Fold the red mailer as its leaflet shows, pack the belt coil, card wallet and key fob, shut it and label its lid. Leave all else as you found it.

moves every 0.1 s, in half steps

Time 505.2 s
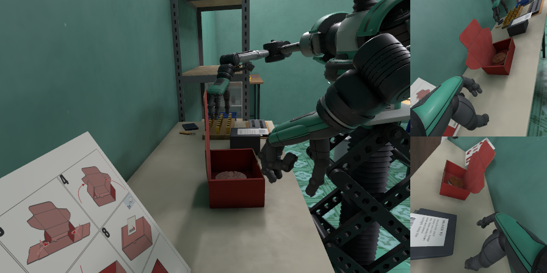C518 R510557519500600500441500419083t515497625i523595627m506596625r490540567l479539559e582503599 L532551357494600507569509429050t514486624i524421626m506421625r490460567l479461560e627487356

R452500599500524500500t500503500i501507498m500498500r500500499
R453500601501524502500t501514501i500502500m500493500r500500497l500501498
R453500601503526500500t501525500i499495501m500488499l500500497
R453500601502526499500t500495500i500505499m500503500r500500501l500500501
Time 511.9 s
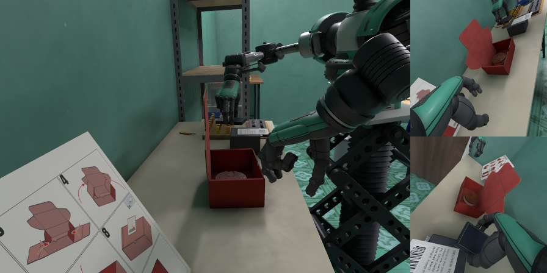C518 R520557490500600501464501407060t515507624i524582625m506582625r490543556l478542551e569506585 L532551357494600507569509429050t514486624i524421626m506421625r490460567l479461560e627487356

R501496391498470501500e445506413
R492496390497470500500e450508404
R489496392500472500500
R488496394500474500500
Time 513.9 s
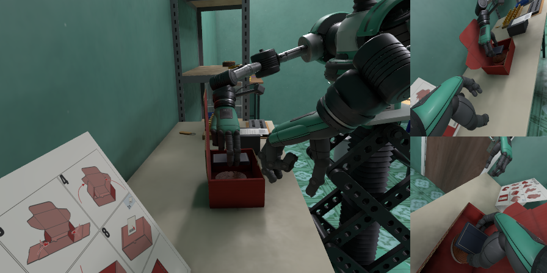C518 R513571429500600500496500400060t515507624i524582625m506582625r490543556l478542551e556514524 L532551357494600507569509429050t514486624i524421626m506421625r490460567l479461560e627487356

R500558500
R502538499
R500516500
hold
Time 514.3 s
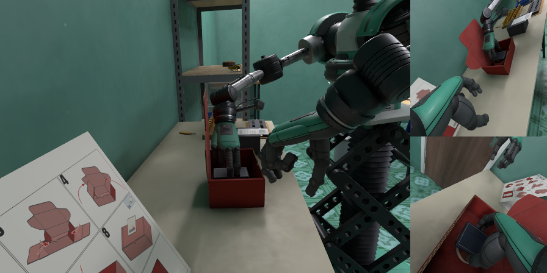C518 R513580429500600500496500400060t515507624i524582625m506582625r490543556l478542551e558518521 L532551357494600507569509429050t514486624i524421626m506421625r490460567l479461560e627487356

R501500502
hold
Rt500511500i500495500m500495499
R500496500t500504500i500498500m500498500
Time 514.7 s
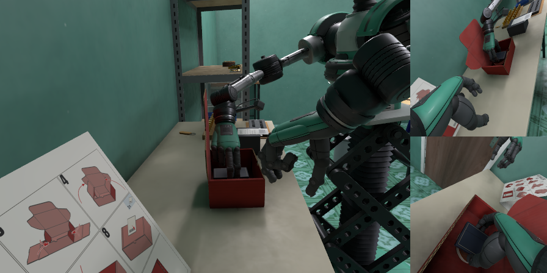C518 R513580429500600500496500400060t515507624i524582625m506582625r490543556l478542551e558518522 L532551357494600507569509429050t514486624i524421626m506421625r490460567l479461560e627487356

Rt500499500i500501500m500501500
R500496500t500499500i500501500m500501500
R500496500t500499500i500502500m500502500e498490501
R500494500t500499500i500502500m500502500
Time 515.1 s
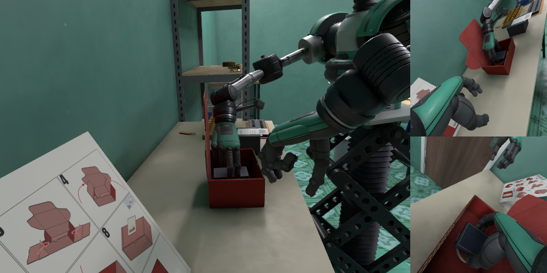C518 R513579429500600500496500400065t515504624i524584625m506584625r490543556l478542551e557517522 L532551357494600507569509429050t514486624i524421626m506421625r490460567l479461560e627487356

R500490503t500495500i500507500m500507500r500499501l500499501
R503468503t500489500i500512500m500512500r500499502
R506444508t500492500i500511500m500511500r500498506l500499504
R511424520t500497500r500499504l501499504
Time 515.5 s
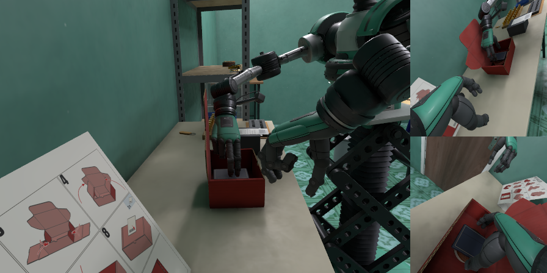C518 R514573430500600500496500400086t515495624i524596625m506595625r490542558l478541552e556514525 L532551357494600507569509429050t514486624i524421626m506421625r490460567l479461560e627487356

R515416537r500497504l501499506
R518434566r500499505e483468584
R514460589l500499504
R510478595r500501503l500500502
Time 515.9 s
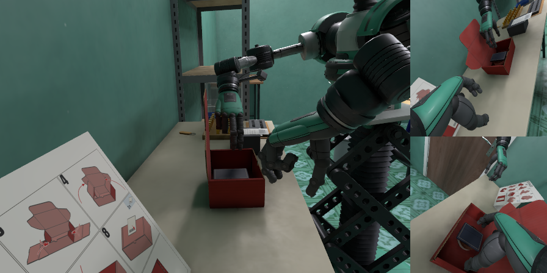C518 R517560440499600500496500400087t515495624i524597625m506597625r490540564l479540558e553508542 L532551357494600507569509429050t514486624i524421626m506421625r490460567l479461560e627487356

R509488583l500500501
R508496551r500500501
R504500517
hold
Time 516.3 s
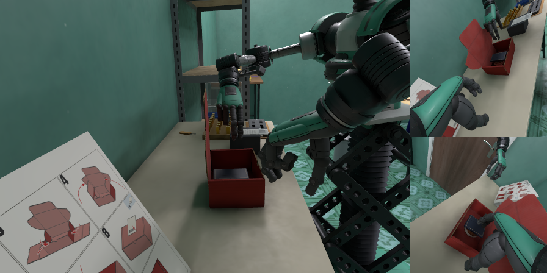C518 R519557454500600500496500400087t515496624i524597625m506597625r490540566l478539559e554509553 L532551357494600507569509429050t514486624i524421626m506421625r490460567l479461560e627487356

hold
hold
hold
Ri499501500m500499500
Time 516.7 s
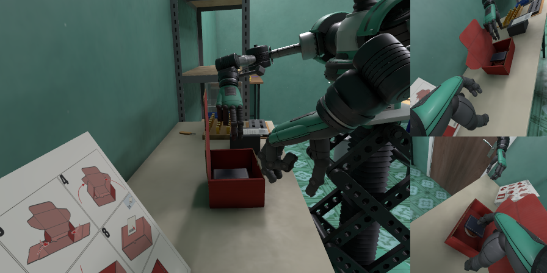C518 R518557454500600500496500400087t515496624i524597625m506597625r490540566l478539559e554509553 L532551357494600507569509429050t514486624i524421626m506421625r490460567l479461560e627487356

Rt500499500i497503500m499486498
Rt500496499i494505499m499460483
Rt500493499i493506499m499453464
Rt500493499i494505499m501465454
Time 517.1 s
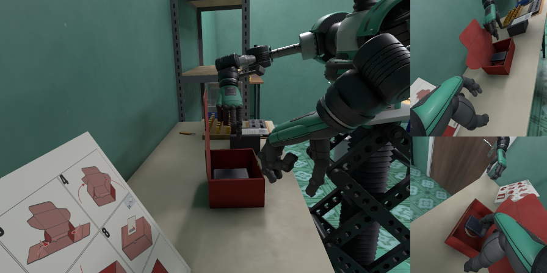C518 R518557454500600500496500400074t515492624i518603625m505558607r490540566l478539559e554509553 L532551357494600507569509429050t514486624i524421626m506421625r490460567l479461560e627487356

Ri498503499m500486472
Ri499500500m501496489
Rm501499495
hold
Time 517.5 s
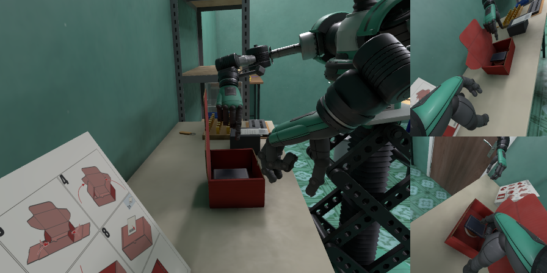C518 R518557454500600500496500400071t515487623i516604624m506543578r490540566l478539559e554509553 L532551357494600507569509429050t514486624i524421626m506421625r490460567l479461560e627487356

hold
Rm500500499
R500500510500502503500t500509502i499496501
R503504542503510510500t500515501i499491501
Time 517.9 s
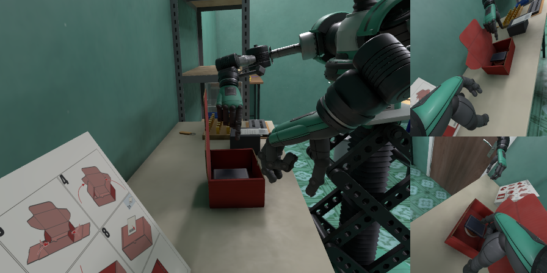C518 R518557455499600500496500400069t515489623i515604624m506543575r490540566l478539559e554509554 L532551357494600507569509429050t514486624i524421626m506421625r490460567l479461560e627487356

R507506575504520517500t500515500i499489501e518480581
R510506595504524520500t500511495i500487496
R511508602503526523500t500510488i500488490
R508510602505526522500t501511484i501488484
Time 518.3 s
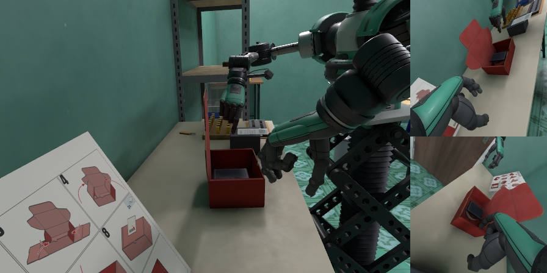C518 R519559471487599504482501402045t515506622i515588623m506543575r490540566l478539559e561505574 L532551357494600507569509429050t514486624i524421626m506421625r490460567l479461560e627487356

R500508601504524520500t501509487i501490486
R488508603504520517500t500506493i501491492
R474506601505516512500i501497498e552488563
R459504595504512507500t500504500e543484550
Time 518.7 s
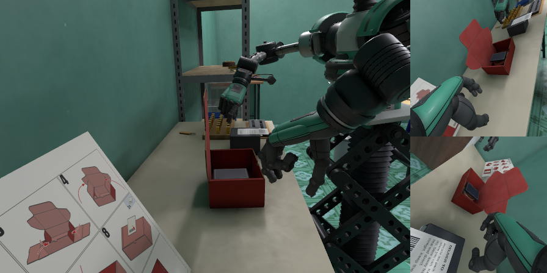C518 R517561496473596510464500407026t516518607i516574607m506543575r490540566l478539559e572504590 L532551357494600507569509429050t514486624i524421626m506421625r490460567l479461560e627487356

R448500592503508503500t501506499i501496499m500500498r500500499l501500499
R443502591501506502500t501502500i500498500m500500499r499500500l501500500
R439498589500504500500t500503499i500495499m500500499r500500499l500500499
R441500589500504500500t500497500i500501500r500501500l500500501
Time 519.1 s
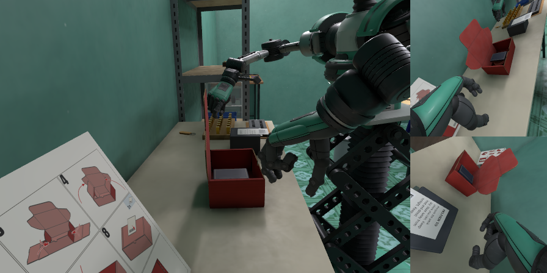C518 R506561516472595513459500409021t517522606i517572607m506543573r490540566l479539559e580502597 L532551357494600507569509429050t514486624i524421626m506421625r490460567l479461560e627487356

R440498588500504500500t500498500m500500501r500500501
R440500588500504500500t500499501r500500501
R440500588500504500500t500501500
R439500589501504502500i500500501e500496500
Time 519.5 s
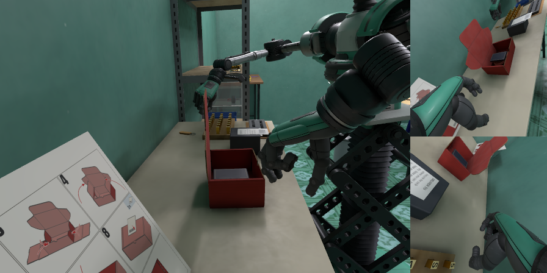C518 R493561535473595513457500410022t516521607i517573607m506543574r490540566l479539560e583502599 L532551357494600507569509429050t514486624i524421626m506421625r490460567l479461560e627487356

R439502589501504502500
R442510587
R445522581500502500500
R448536576501504502500
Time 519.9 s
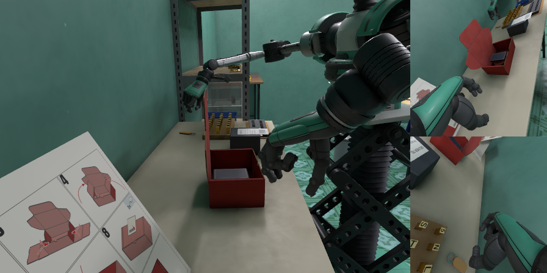C518 R480563554473595514455500411022t516521606i517573608m506543574r490540566l479539560e580504597 L532551357494600507569509429050t514486624i524421626m506421625r490460567l479461560e627487356

R453546569
R460548561501502502500
R465540549500502500500
R482522528
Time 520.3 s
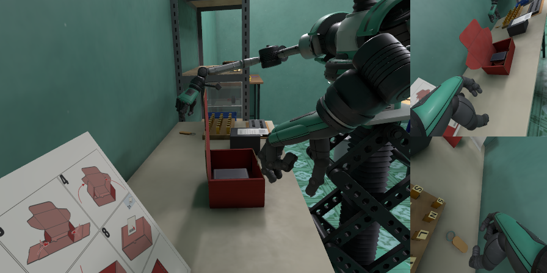C518 R472573568473595514453500412022t516521606i517573608m506543574r490540566l479539560e575510591 L532551357494600507569509429050t514486624i524421626m506421625r490460567l479461560e627487356

hold
hold
hold
R497528503501502502500t500499500
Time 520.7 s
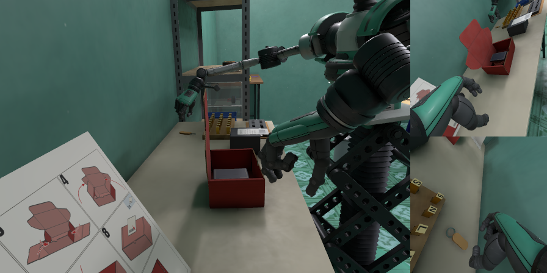C518 R471574569473595514453500412022t516521606i517573608m506543574r490540566l479539560e574510590 L532551357494600507569509429050t514486624i524421626m506421625r490460567l479461560e627487356

R494558505501504502500e492520484
R497574505500504500500e488526476
R498570504
R500556500
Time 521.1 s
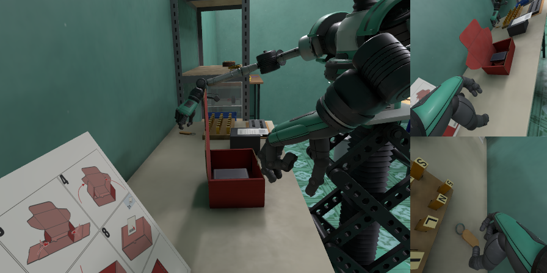C518 R470588570473595515451500413023t516520606i517573608m506543574r490540566l479539560e572516585 L531551357494600507569509429050t514486624i524421626m506421625r490460567l479461560e627486356

R500538500
R500518500
hold
hold
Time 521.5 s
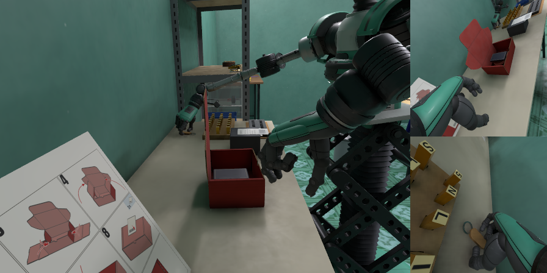C518 R470593570473595515451500413023t516520606i517573608m506543574r490540566l479539560e571519583 L532551357494600507569509429050t514486624i524421626m506421625r490460567l479461560e627486356

hold
Rt500505500i500495500
hold
Rt501504500i501495500
Rt501502500i501495500
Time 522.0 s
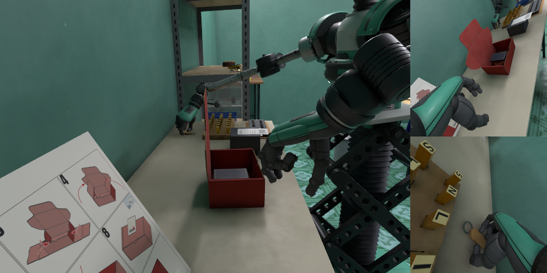C518 R470593570473595515451500413015t517525606i517568608m506543574r490540566l479539560e571518583 L532551357494600507569509429050t514486624i524421626m506421625r490460567l479461560e627486356

Rt501502500i501495500
Rt500502500i500495500
Rt500503500i500495500
Rt500500499i500499499
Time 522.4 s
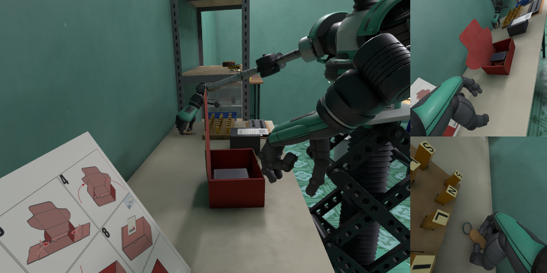C518 R470593570473595515451500413011t517527607i518563608m506543574r490540566l479539560e571518583 L532551357494600507569509429050t514486624i524421626m506421625r490460567l479461560e627486356

Rt500502499i501497498m500500498r500500498l500500498
Rt500503499m500500497r500500497
R500500500t500504499i500496499m500500497r500500497l501500497
Rm500500497r500500497
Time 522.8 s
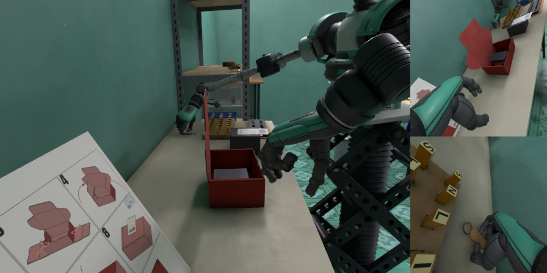C518 R470593570473595515451500413011t517528606i518564608m507544571r490540563l479539557e571518583 L532551357494600507569509429050t514486624i524421626m506421625r490460567l479461560e627486356

R500496500m500500497r500500497l501501498
R500486500i501495498m500500497r500500497l500500498
R502476499m500500497r500500497l500500498
R503468497
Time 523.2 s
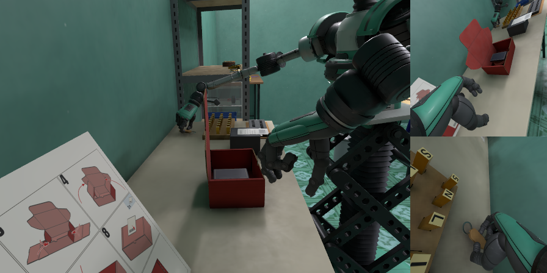C518 R471590570473595515451500413010t518528607i518564608m507544567r490540560l479540555e572517584 L531551357494600507569509429050t514486624i524421626m506421625r490460567l479461560e627486356

R508450488m500500497r500501498l500501498
R518426475
R528410462500498500500e525448547
R533408455m500501499r500501499l500501499
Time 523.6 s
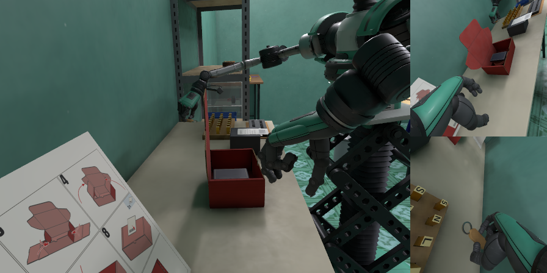C518 R475573563472595515452500412010t518528607i518564608m507544565r490541558l479541553e576509592 L532551357494600507569509429050t514486624i524421626m506421625r490460567l479461560e627487356

R538418446499496498500
R544434433
R553456423499496498500
R558478416499496498500
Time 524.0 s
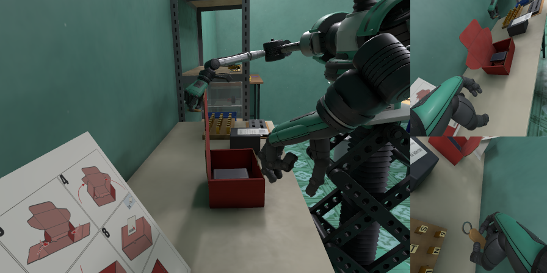C518 R485561548472595514454500411011t518528607i518564608m507545564r490541558l478541552e581502598 L532551357494600507569509429050t514486624i524421626m506421625r490460567l479461560e627487356

R560494412500496500500
R560500409500496500500e501490502
R560500409499494498500e495490497
R561498411
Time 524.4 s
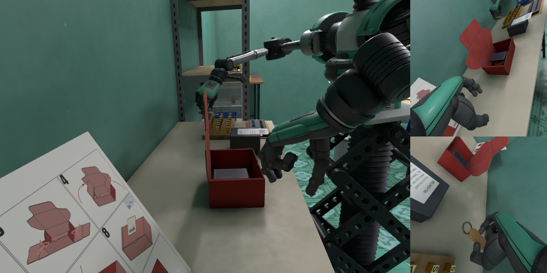C518 R497561529472595513457500410011t518528607i518564608m507545564r490541558l478541552e582500599 L532551357494600507569509429050t514486624i524421626m506421625r490460567l479461560e627486356

R561500411500496497500
R561500411500496500500
R561500411500494500500
R561500411499494498500
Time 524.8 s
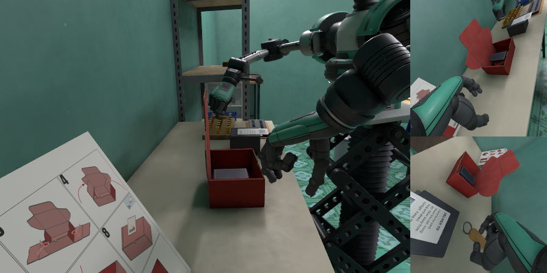C518 R510561509471595513460500408011t518528607i518564608m507545564r490541558l478541552e579502596 L532551357494600507569509429050t514486624i524421626m506421625r490460567l479461560e627486356

R556498408499494498500e463504468
R548498404500492500500
R535498401500486500500
R522498397500480500500
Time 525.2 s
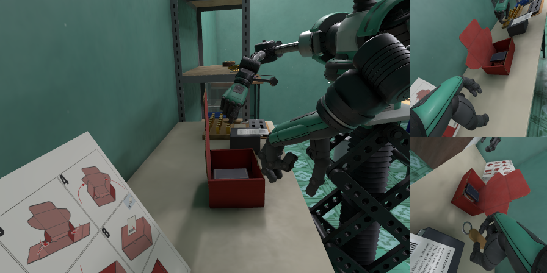C518 R519561488471595510468500405011t518528607i518564608m507545564r490541558l478541552e569504587 L532551357494600507569509429050t514486624i524421626m506421625r490460567l479461560e627487356

R508496396500476500500
R498496396500474500500e451500418
R492496395497474500500e456496415
R489496395497474500500
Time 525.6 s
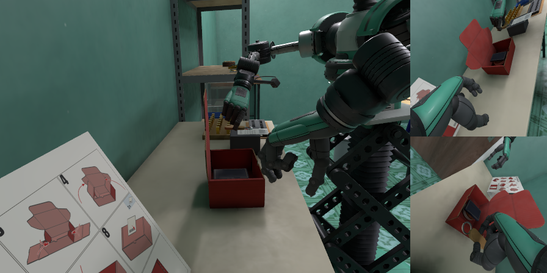C518 R518560465470595505486500401011t518528607i518564608m507545564r490541558l478541552e558504569 L532551357494600507569509429050t514486624i524421626m506421625r490460567l479461560e627486356

R487500399498478501500
R487502405498484501500
R486508411
R486510413498496501500
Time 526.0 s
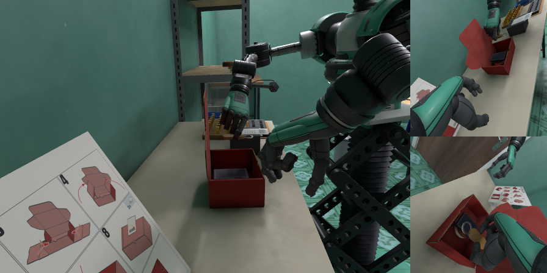C518 R515561444470595502496500400011t518528607i518564608m507545564r490541558l478541552e553506550 L532551357494600507569509429050t514486624i524421626m506421625r490460567l479461560e627487356

R486510416e496504413
R485510422
R489508442
hold
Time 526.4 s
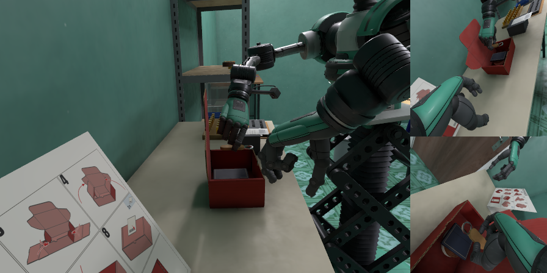C518 R513563429470595501497500400011t518528607i518564608m507545564r490541558l478541552e553507533 L532551356494600507569509429050t514486624i524421626m506421625r490460567l479461560e627487356

R497500497
hold
hold
hold
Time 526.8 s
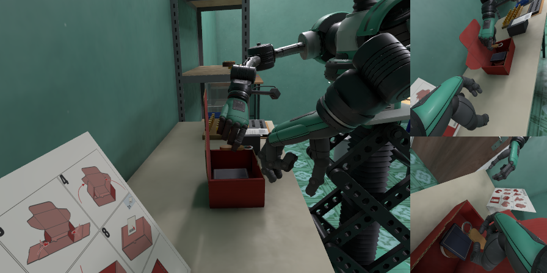C518 R513563429469595501497500400011t518528607i518564608m507545564r490541558l478541552e553507532 L532551357494600507569509429050t514486624i524421626m506421625r490460567l479461560e627487356

R493528501
R487556500
R487570500e514552486
R488568502
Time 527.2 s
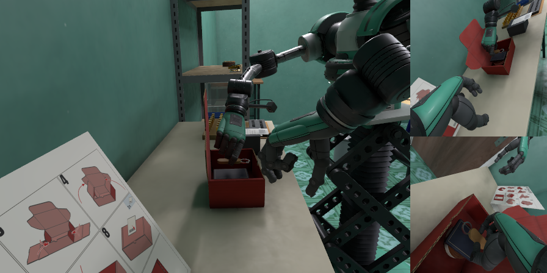C518 R510575429470595501497500400011t518528607i518564608m507545564r490541558l478541552e554513530 L532551357494600507569509429050t514486624i524421626m506421625r490460567l479461560e627487356

R494554502
R500534500
R502516499
hold
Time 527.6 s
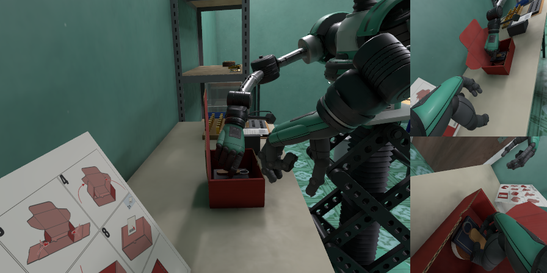C518 R510582429469595501497500400011t518528607i518564608m507545564r490541558l478541552e556518528 L532551357494600507569509429050t514486624i524421626m506421625r490460567l479461560e627487356

hold
R498498501t499501499i501496498r500501500 L481502518500506500500
R498496501i500498500 L461502535500512500500
R498496501t500499500i500501500r500499500 L452504542500514500500
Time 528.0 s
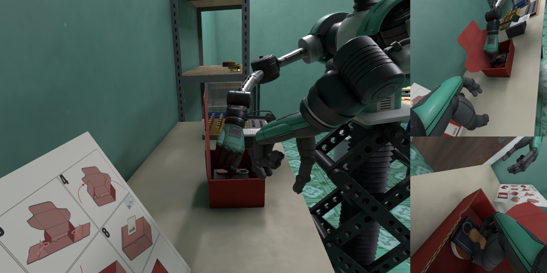C518 R510581429469595501497500400011t517528607i518564609m507545564r490542558l478541552e556518528 L526551361494600507565509425050t514486624i524421626m506421625r490460567l479461560e623489356

R500496500r500499500 L455504540500512500500
R500496500t500497500i500502500 L473500524500508500500
R501490502t500497500i500503500 L492498509
R507470502t499494500i499507499m500500502r500500502l500499501
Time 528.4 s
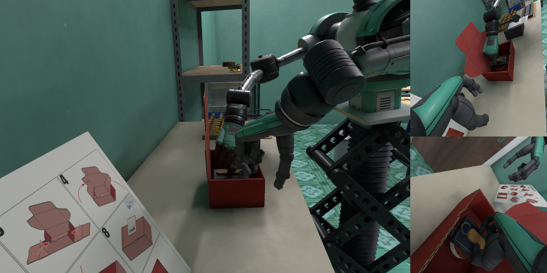C518 R510580430469595501497500400016t517525607i518567609m507545564r491541558l478541552e556518529 L522552366495600507562509422050t514486624i524421626m506421625r490460567l479461560e617492356

R512448508t499492500i499510499m500499505r500500503
R521430519t499494500i499507499m500499507r500499503l501498503
R528424537m500500506l501498503
R526438564m500500504r499500502l501498503e490468576
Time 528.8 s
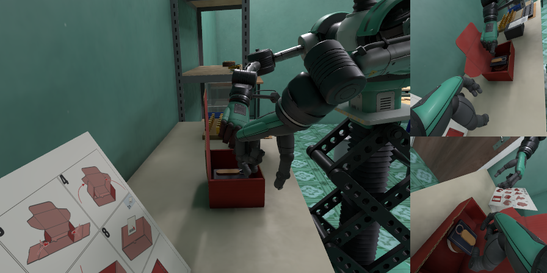C518 R514565435469595501497500400026t516518607i517575607m507544572r491540561l479539556e554512537 L522551366495600507562509422050t514486624i524421626m506421625r490460567l479461560e617492356

R523460588m500500503r500500502l500500502e498476592
R517476600502502499500r500500502l500500502e507486600
R514484602500504497500r500500502l500500502e516492598
R512486604498512494500r500500502e524494599
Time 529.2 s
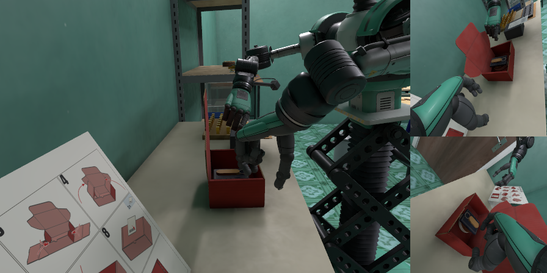C518 R518560456469595501494499400026t516518607i516575607m507544574r490540564l479539558e555509558 L522551366495600507562509422050t514486624i524421626m506421625r490460567l479461560e617492356

R513486601495520491500r500500502l500500502e532494596
R513486595493526488500r500500502e537496589
R511486589491530486500e542494582
R510488588493532485500
